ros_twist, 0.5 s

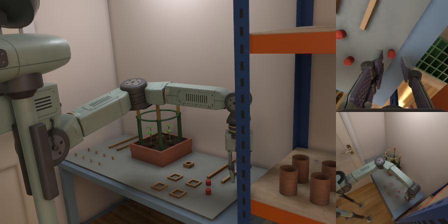R 600 -438 71, 0 0 -100, 30 -95 0, 32. Base. Camera -314 -734 543, 83 50 -25, 50 -87 -7

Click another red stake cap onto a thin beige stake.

twist: {linear: {x: 0.001, y: 0.002, z: -0.065}, angular: {x: 0.00, y: 0.00, z: 0.00}}
gripper: {position: 0.032}
cmd_vel: {linear: {x: 0.000, y: 0.000}, angular: {z: 0.000}}
